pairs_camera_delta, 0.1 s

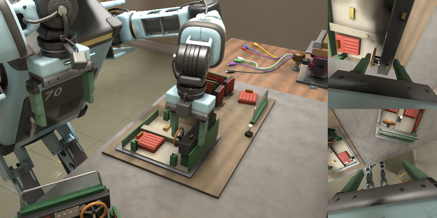R -199 -3 724, -2 86 51, -62 39 -68, 110. L 61 68 902, -2 86 51, 88 27 -40, 64. Base. Camera 609, 2 -86 -51

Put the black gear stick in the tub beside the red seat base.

R: position x=+0 y=+0 z=+0 | L: position x=+1 y=-20 z=-11 rotation rx=-0.1 ry=+0.0 rz=+0.0
